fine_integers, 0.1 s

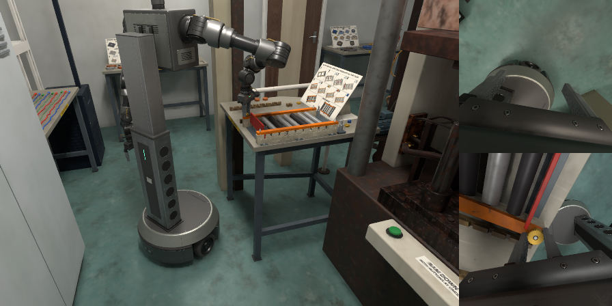R 309 -353 946, 0 -1 -100, -100 -3 0, 29. L -20 385 562, 0 0 -100, 98 17 0, 110. Base. Camera -963 -1285 1549, 67 56 -48, 63 -77 -2
30875,-35285,94607,22536,-21817,45,2876,-1980,38464,56222,20176,24073,-52,11000,0,0,0

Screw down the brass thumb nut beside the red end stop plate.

31020,-35214,94700,16374,-26790,148,0,-1989,38461,56193,20175,24074,-66,11000,2,0,0
